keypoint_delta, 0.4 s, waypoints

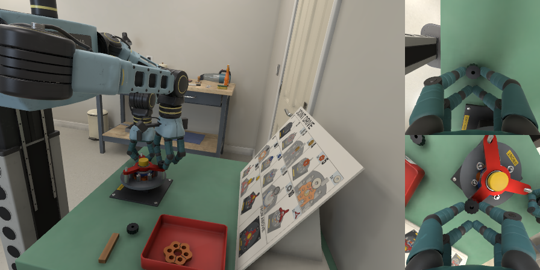R -72 305 599, 0 100 0, -56 0 83, 21, tips 18 -19 131, 19 17 131, -19 7 128, -19 -7 127. L -181 386 750, 0 100 0, 100 0 -2, 20, tips 19 19 131, 19 -17 131, -19 -6 128, -19 7 128. Base. Camera 403, 3 34 94, 100 -9 0

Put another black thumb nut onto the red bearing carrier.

R503500491479499507520499493t500499500i500500499m500501500r500499500 L500500500484500500514500499t500491497i500516494m500503498r500496498 B500500500
